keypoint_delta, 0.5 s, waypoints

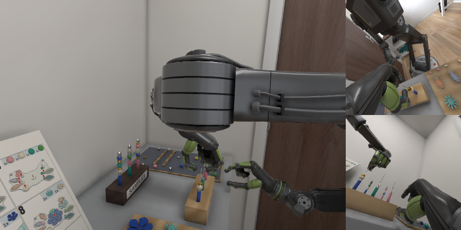R 200 345 647, -94 26 20, -21 -95 23, 15, tips 15 26 125, 15 68 125, 7 43 74, -10 40 66, -22 39 60. L 84 270 524, 0 100 -1, -99 0 13, 11, tips 18 -29 106, 18 -65 108, 6 -44 72, -10 -40 64, -21 -39 56. Base. Camera 404, 1 21 98, 100 -3 0

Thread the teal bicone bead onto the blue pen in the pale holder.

R500500500499496501501504499t500500500i500501501r500500500l500500500 L500468500504501499495501500t500500500i500500500m500500502r500500503l500499503 B500500500
